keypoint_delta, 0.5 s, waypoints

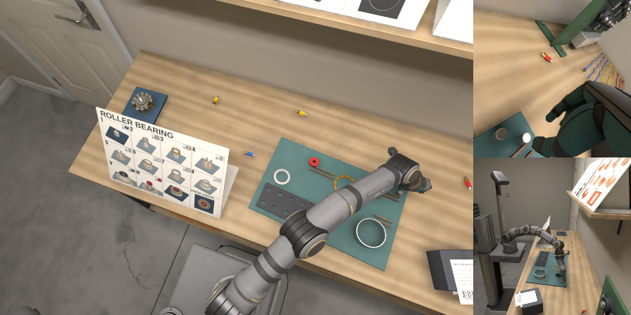R 486 914 242, 0 100 0, 99 0 -14, 14, tips 12 21 104, 13 58 106, 5 37 62. Base. Camera 1871, -5 93 36, 100 5 0

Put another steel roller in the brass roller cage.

R497544500497499501506499500t500500500i500500500m500500500 B500500500
